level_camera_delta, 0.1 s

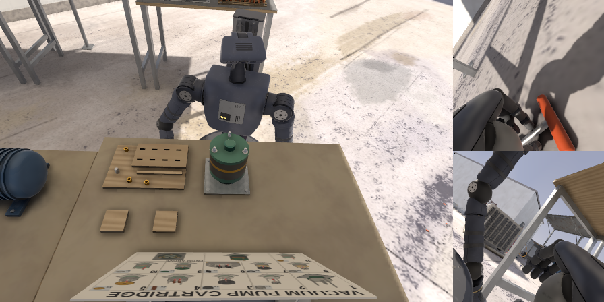R 8 1146 743, 74 64 -21, 62 -76 -17, 38, tips 15 20 125, 21 73 125, 4 73 125, -12 74 122, -27 76 109. L 311 1475 620, 15 99 -7, 25 3 97, 8, tips 15 -30 124, 16 -63 126, 6 -43 74, -10 -40 66, -22 -39 60. Base. Camera 1490, 5 75 66, 100 -6 0

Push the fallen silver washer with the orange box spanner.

R500500500500500500499t500501500i500500500m500499500r500499501l500499500 L500500500499500501495t500498501i500506500m500500500r500500500l500500500 B500500500
